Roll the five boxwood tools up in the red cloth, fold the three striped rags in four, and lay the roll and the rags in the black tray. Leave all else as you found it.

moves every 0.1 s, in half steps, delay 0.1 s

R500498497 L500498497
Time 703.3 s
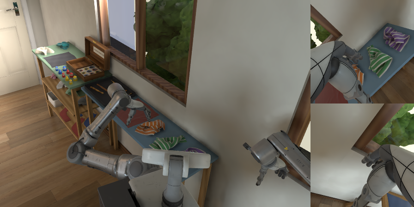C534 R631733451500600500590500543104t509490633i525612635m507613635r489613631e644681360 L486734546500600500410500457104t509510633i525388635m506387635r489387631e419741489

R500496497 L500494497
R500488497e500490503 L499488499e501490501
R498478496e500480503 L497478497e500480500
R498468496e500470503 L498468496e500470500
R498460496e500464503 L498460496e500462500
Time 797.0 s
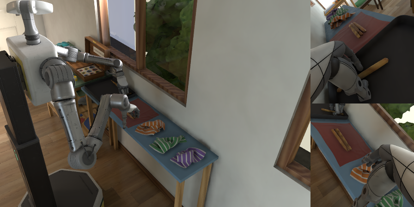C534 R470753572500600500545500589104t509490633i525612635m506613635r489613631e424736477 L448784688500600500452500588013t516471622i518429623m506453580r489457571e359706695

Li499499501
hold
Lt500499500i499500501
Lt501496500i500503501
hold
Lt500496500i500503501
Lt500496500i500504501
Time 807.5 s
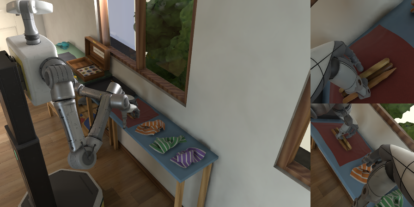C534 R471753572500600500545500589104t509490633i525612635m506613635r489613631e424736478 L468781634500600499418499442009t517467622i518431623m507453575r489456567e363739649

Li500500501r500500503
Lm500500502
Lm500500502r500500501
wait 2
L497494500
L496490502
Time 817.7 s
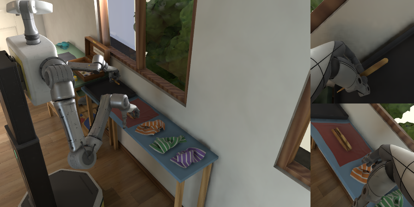C534 R470753572500600500545500589104t509490633i525612635m506613635r489613631e424736478 L431774726504600503419505441002t518462622i519437623m507452570r489454561e321720690

L504484469
L506488463
L509490454
L510492447501500499500
L515494438
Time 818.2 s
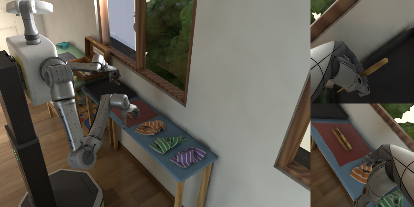C534 R470753572500600500545500589104t509490633i525612635m506613635r489613631e424736478 L432770717504600503419505441002t518462622i519437623m507452570r489454561e321722688

L519494431501500499500
L521494428501498499500
L521494425503498497500
L522496421e525524472
L523496419501500499500
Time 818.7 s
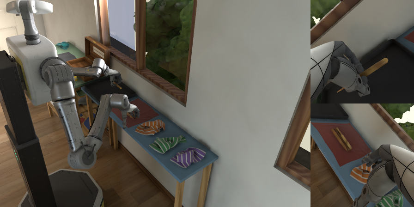C534 R471753572500600500545500589104t509490633i525612635m506613635r489613631e424736478 L438768700506600505420508440002t518462622i519437623m507452570r489454561e325729681

L525496421501500496500
L524498422
L524498425503500497500
L524498428
L524500428503502497500e532518467
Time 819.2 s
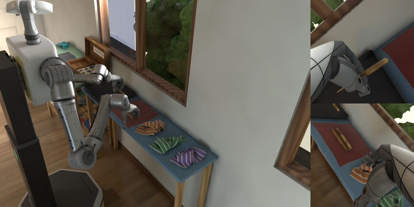C534 R471753572500600500545500589104t509490633i525612635m506613635r489613631e424736478 L445768680509599506420511440002t518462622i519437623m507452570r489454561e333735672

L524502428e532516467
L527502425501500496500e534516461
L528504423501500496500e534518455
L528506420502500494500e535516454
L528506420504500496500
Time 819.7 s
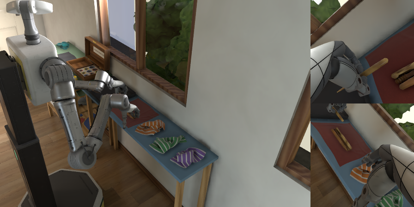C534 R471753572500600500545500589104t509490633i525612635m506613635r489613631e424736478 L452768660512599508421515441002t518462622i519437623m507452570r489454561e341740662

L527508425504500496500
L527508428
L524510436501500496500
L522510445501500496500e528504469
L517510456
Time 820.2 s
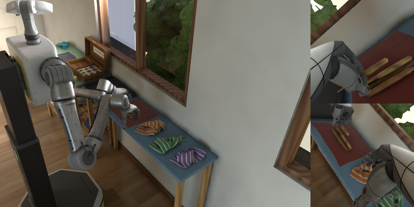C534 R471753572500600500545500589104t509490633i525612635m506613635r489613631e424736478 L460771641515598511421519441002t518462622i519437623m507452570r489454561e350743649

L515510468
L511510478
L508512485501500499500
L505514488
L502516491
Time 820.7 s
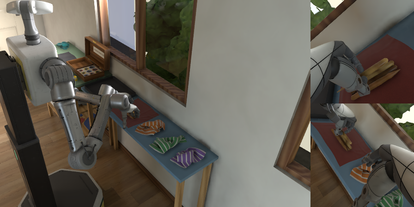C534 R471753572500600500545500589104t509490633i525612635m506613635r489613631e424736478 L465774633516598512421520441002t518462622i519437623m507452570r489454561e355744644

L501512496
L500508497
L500504497
hold
L499498501
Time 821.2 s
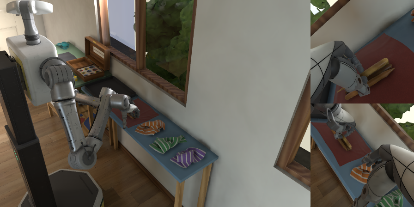C534 R471753572500600500545500589104t509490633i525612635m506613635r489613631e424736478 L466777632517598512422521442002t518462622i519437623m507452570r489454561e355744642

hold
hold
L497498500
hold
L496498502
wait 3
L497502500
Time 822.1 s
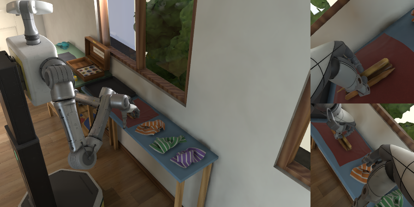C534 R471753572500600500545500589104t509490633i525612635m506613635r489613631e424736478 L466777632517598512422521442002t518462622i519437623m507452570r489454561e355744642

L497506500
L497508500
L497506500
hold
hold
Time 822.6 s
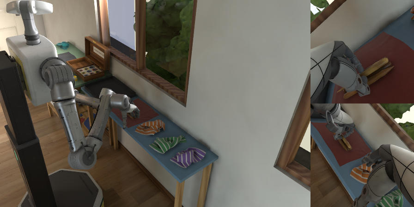C534 R471753572500600500545500589104t509490633i525612635m506613635r489613631e424736478 L466779632516598512422521442002t518462622i519437623m507452570r489454561e355744642

hold
Lt500498499i501502499
Lt500501500i500501500
Li500499500
hold
Lt500501500i500498500
hold
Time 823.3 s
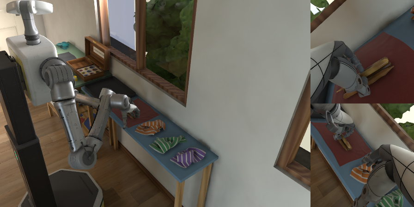C534 R471753572500600500545500589104t509490633i525612635m506613635r489613631e424736478 L466779632517598512422521442004t517464622i519435624m507452570r489454561e354744642

Lt499504500i499497500
Li499497500m500501505r500501504
Lm500501507r500501506
Li500498500m500501508r500501506
Li500499500m500500505r500501506
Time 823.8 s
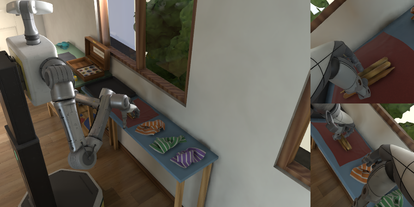C534 R471753572500600500545500589104t509490633i525612635m506613635r489613631e424736478 L466779632517598512422521442009t517467622i518432624m507453574r489455565e354744642

hold
Lm500500502
Lr500500501
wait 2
L497494500499500501500
L497488500
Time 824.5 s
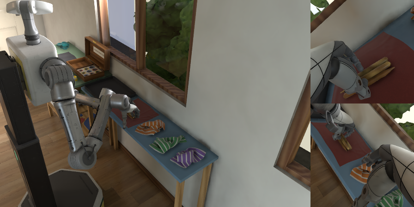C534 R471753572500600500545500589104t509490633i525612635m506613635r489613631e424736478 L466779632517598512422521442009t517468622i518430624m507453580r489456571e354744642

L496480502497502503500
L496476502496502504500
L495474503495502506500
L493474505496500507500e512492511
L485478508496502507500
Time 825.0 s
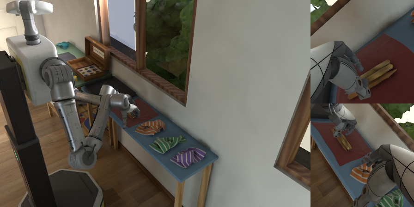C534 R471753572500600500545500589104t509490633i525612635m506613635r489613631e424736478 L465775632513599509420516442009t517468622i518431624m507453580r489456571e355744643

L475482510496504507500
L463482515493504507500
L454482518495504509500e475496537
L450484523496506507500e471494544
L453486523496506507500e470496537
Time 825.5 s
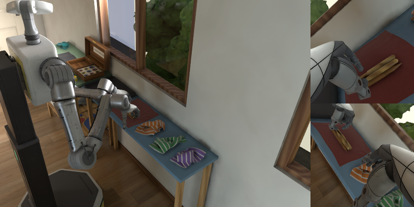C534 R471753572500600500545500590104t509490633i525612635m506613635r489613631e424736478 L458770635507600504418508444009t517468622i518431624m507453580r489456571e352743648

L461490516495504506500
L474492511497504503500
L486496506
hold
hold
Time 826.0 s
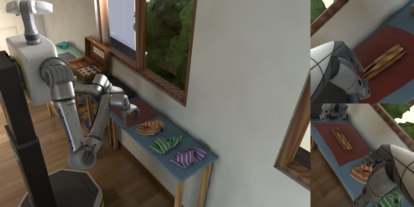C534 R471753572500600500545500589104t509490633i525612635m506613635r489613631e424736478 L449768639503600502415504447009t517468622i518430624m507453580r489456571e346743654

hold
Lt499503504i500495505m499500505
Lt497514510i498482511m498495524
Lt494530512i504468511m498471546
L497498500t494535507i505467505m500446547
Lt495528501i506479500m501445529
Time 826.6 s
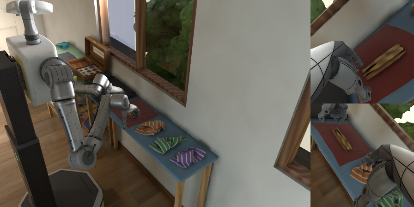C534 R471753572500600500545500589104t509490633i525612635m506613635r489613631e424736478 L449768639503600502415504447051t512489634i520403636m506439618r489456571e346743654

Li504493500m501462509
Li503496500m501482501
hold
Lt500501500
Rr500498500
Rr499479500
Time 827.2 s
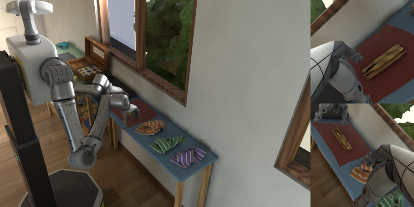C534 R471753572500600500545500589104t509490633i525612635m506613635r489613631e424736478 L449768639503600502415504447104t509510633i525388635m507388636r489456571e346743654

Ri501500500r499445485
Rr500437458
Rr501457444
Rr502485458
hold
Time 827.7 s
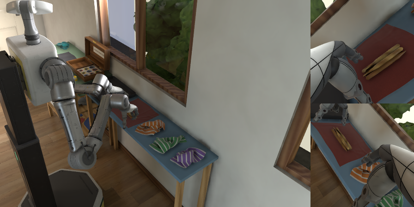C534 R471753572500600500545500589104t509490633i526612635m506613635r488545591e424736478 L449768639503600502415504447104t509510633i525389635m507388636r489456571e346743654

Rr501500494
Rt501504501i500498501m500498500r500500498 Lt500499500i500501500m500501499
R497500503t501507501i500494501m500495500 Lt501495501i500504501m500505500
R496502504500502500500t501509500i500491500m500492500 L494500500t501492501i500507500m500508500
R496504510t502510500i500492499m500490500 L493502502499500501500t502490501i501506499m500510500
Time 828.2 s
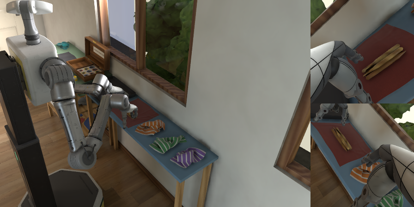C534 R471753572500600500545500590100t509494634i526609636m506611635r489543572e424736478 L449768639503600502415504447101t509509633i525393636m507390635r489456571e346743654

R497506513500504500500t502510500m500489500 L493502502i501505498m500510500
R495510517500506500500t502510500i500495499m500489500 L492502503i500505499m500511500
R494514522500506500500t502510500i500493500m500489500 L489504504t501497499i500507500m500511500
R494516524499508499500t502511500i500490500m500489500 L487506502t501494499i500510500m500511500
R496518526499508499500t502510500i500489500m500489500 L487506502499500501500t502491500i500511500m500511500
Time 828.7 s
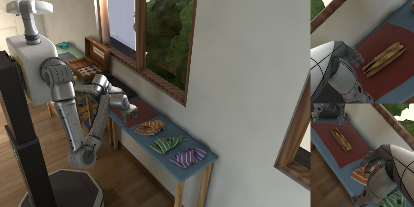C534 R470756575499600500548500588070t512510634i526597635m506594635r489543572e422739482 L448769639502600501415503447077t511498634i526403635m506406635r489456571e344743654

R493520529500508500500t502510500i500489500m500489500 L486506504t502491500i500511500m500511500
R493522532500510500500t501509500i500489500m500490500 L485506505t502490500i500511500m500511500
R493522532500510500500t500502500i500490500m500495500 L485508505499500501500t502490500i500510500m500505500
R492522533500510500500t500502500i500495500m500496500 L483508504t502490500i500505500m500503500
R494524534499510499500t500499500i500501500m500499500 L485508502500500503500t500498500m500502500
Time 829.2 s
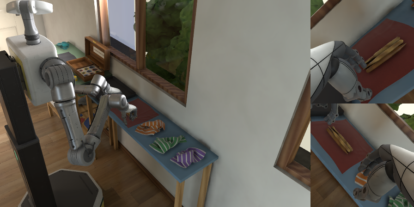C534 R469761583499600499555501583039t514523634i526580635m506578635r489543572e419744491 L445771640501600500415501447046t513483634i526420635m506423635r489456571e341743655

R494524534499510499500t500508499i500498500m500495499r500500498 L485508502t501488498i499507499m500508498r500500498
R495524533500510500500t500500501i500499500m501500500r500500499 L485508505499500501500t500499500i500502500m500501500r500500501
R495524533500512500500t500501500i500499500m500499500 L485506505t500497500r500500501
R495522533500512500500i500499500m500502500r500500501 L485506505499500501500
R493520532500510500500m500501500 L486508504
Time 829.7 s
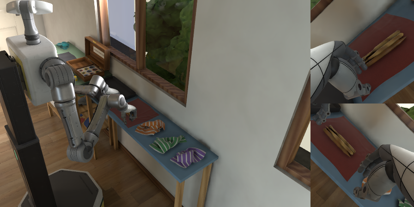C534 R468768592498600499563502578035t514525634i526577635m507575635r489543571e415747501 L441773641500600499415499447034t514476634i525425635m506426635r489456571e338744655

R495520530500508500500 L487508502499500501500
R495520527500508500500 L487506502
R494518524500508500500 L487504502
R494514522500506500500 L489504504
R497510519500506500500 L490504502499500501500
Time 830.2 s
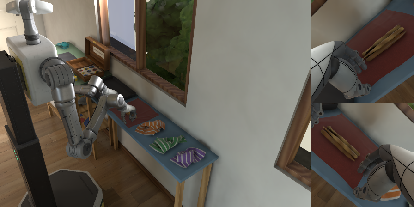C534 R467774600498600498569503572035t514525634i526576635m507576635r489543571e412750509 L438776642499600499415498447034t514475634i526424635m506424635r489456572e334744655

R498510514 L492504501
R498506509500504500500
R498504506
L499498499
hold
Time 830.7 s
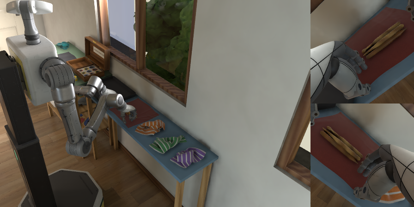C534 R466776603497600498572503569035t514525634i526576635m507576635r489543571e410750513 L436777642498600498415497447034t514475634i526424635m506424635r489456572e333744656

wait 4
R497498500
hold
hold
R499498499
L499500499
R499500499
R499502499501500499500 L499502499
R499504499503500497500 L500506500501500499500
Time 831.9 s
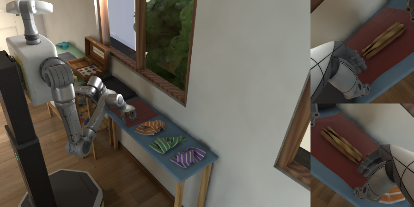C534 R466776603497600498572503569035t514525634i526576635m507576635r489543571e410750513 L436777642498600498415497447034t514475634i526424635m506424635r489456572e333744655

R499508499 L500508500503500497500
R499510499503500497500 L500510500504500496500
R499512499503500497500 L500510500e495498503
R499512499504500496500 L500512500503500497500e496498504
R499512499 L500510500502500494500
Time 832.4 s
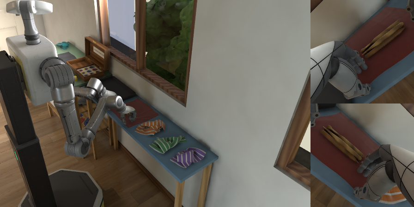C534 R466779603500600500572500569035t514525634i526576635m507576635r489543571e408750511 L437779642500600500415500447034t514475634i526424635m506424635r489456572e332744655

R499510499503500497500 L500510500
R499508499503500497500 L500510500503500497500
R499506499503500497500
R499504499 L497506500501500499500
hold
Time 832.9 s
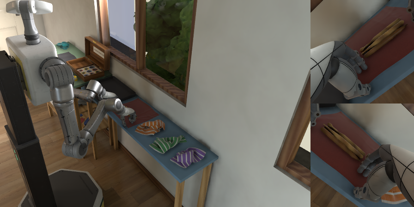C534 R466782603502600503572496569035t514525634i526576635m507576635r489543571e406750510 L437781643503600502415504447035t514475634i526424635m506424635r489456572e331744655

R500502500
Lt500499501
hold
Ri500499500m500499500 Li500502500m500502500
Rt501504500i500496500m500495500 Lt501496500i500505500m500505500
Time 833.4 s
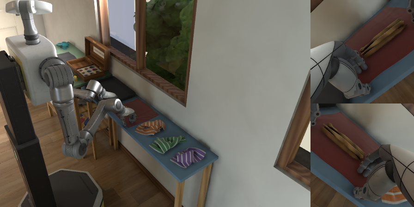C534 R466782604502600503572496569035t514525634i526576635m507576635r489543571e406750510 L437781643503600502415504447034t514475634i526424635m506424635r489456572e330744655

Ri500496500 Lt501494500i500505500
Ri500496500m500495500 Li500505500m500505500
Rt501504500i500496500m500495500 Lt501493500i500505500m500505500
Rt501504500i500496500 Lt501492500i500505500m500505500
Rt501505500i500495500m500495500 Lt501492499i500505500m500505500
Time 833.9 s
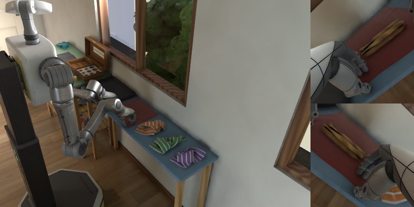C534 R466782603502600503572496569027t515527634i526570635m507569635r489543571e406750510 L437781642503600502415503447025t514474635i526432636m506432635r489456572e330744655

Rt501505500i500495500m500495500 Lt502490499i500505500m500505500
Rt501506500i500495500m500495500 Lt502489499i500506500m500505500
Rt501506500i500495500m500495500 Li500506500m500505500
Rt501506500i500495500m500495500 Lt502490499i500506500m500505500
Rt501507500i500495500m500495500 L500508500t502490499i500506500m500505500
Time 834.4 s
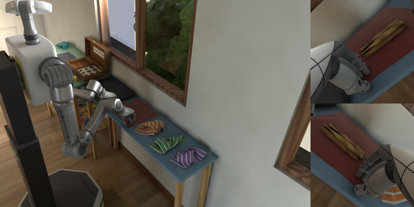C534 R466782603502600503572496569015t515531635i526563635m507561635r489543571e406750510 L437781642503600502415503447012t515468635i526441636m506440636r489456572e331744655

Rt501507500i500495500m500495500 Lt502490499m500505500
Rt501508499i500495500m500496500 Lt502491499
Rt502509499i500496500 Lt502491499
Rt501508499i500496500m500497500 Lt502491499i500503499m500503500
Rt501506500i500495499m500495500 Lt501492499i500504499m500504500
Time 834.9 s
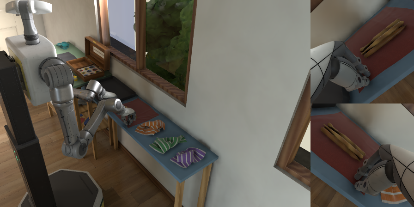C534 R466782603502600503572496569000t517539635i526556636m507555635r489543571e406750510 L437781642503600502415504447000t517461635i526446636m506446636r489456572e331744655

Rt501506500m500496500 Lt501492499
Rt501506500 Lt502491499
Rt501507499 Lt501489497i499503499m500504498r500500499
Rt501508499 Lt503479492i497507497m499508495r500500497
Rt502514495i498494498m499494497r500500499 Lt504470487i495511495m499512492
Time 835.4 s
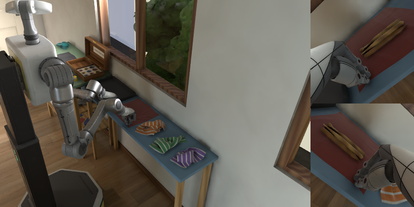C534 R466781603502600503572496569000t517542636i526553635m507552636r489543571e406750510 L437781642503600502415504447000t517458636i526449635m507449636r489456571e330744655

Rt503524491i496489496m499490494r500500497 Lt504470487i495513494m499512493r500500497
Rt504530487i495486494m498487492 Lt503472488r500500497
Rt503528487r500500497 Lt503474488m500506496r500500497
Rt503528487i494489495r500500497 Lt503475488r500500497
Rt503527487i494490495r500500497 Lt503476489m500503498r500499497
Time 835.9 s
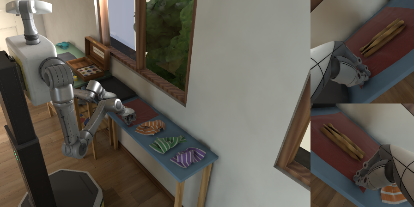C534 R466782604502600503572496569000t518546635i528550634m508550635r489543568e406750510 L437782643504600502415504447000t518451634i527446636m505458631r489456566e330744655

Rt503527488r500500497 Lt503476489r500499497
Rt503527488i497486494r500501497 Lt503476489r500499497
Rt503527488i494489495r500501497 Lt503476489r500499497
Rt503527488r500501497 Lt503476489
Rt503527488 Lt503476489r500499499
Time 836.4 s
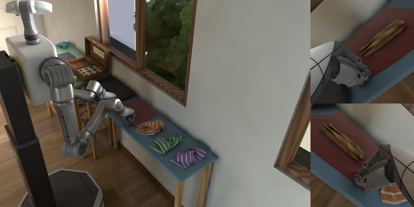C534 R466782604502600503572496569000t518546635i526552635m507550635r489544563e406750510 L437782643504600502415504447000t518451634i528446636m505458631r489455561e330744655

Rt503527488i497485493r500501498 Lt503476489r500499499
Rt503527488 Lt503476489
Rt503527488r500502499 Lt503476489
Rt503527488 Lt503476489
Rt503527488 Lt503476489
Rt503527488 Lt503476489
Rt503527488 Lt503476489
Rt503527488 Lt503476489
Rt503527488 Lt503476489
Rt503527488 Lt503476489
Rt503527488 Lt503476489
Rt503527488 Lt503476489
R499500499t503527488 L497502500t503476489
R499496499t503527488 L499498501t503476489
R499492499499500501500t503527488 L500494500499500501500t503476489
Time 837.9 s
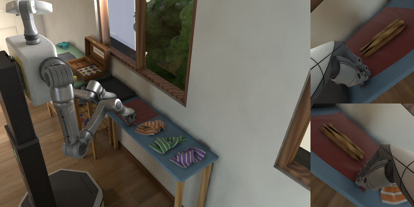C534 R467782604503600503572496569000t518546635i522555636m507550635r489547560e406750510 L437782643504600502415504447000t518451634i528446636m505458631r489454560e330744655

R500486500t503527488 L500488500497500503500t502477489
R500484500499500501500t503527488i499484493 L499484499t502477489
R500482500497500503500t503527488 L500482500500500503500t502477489
R500482503t503527488 L500482500499500504500t502477489
R501484501496500502500t500501500i503500500m500505501r500499503 L500484500t502477489
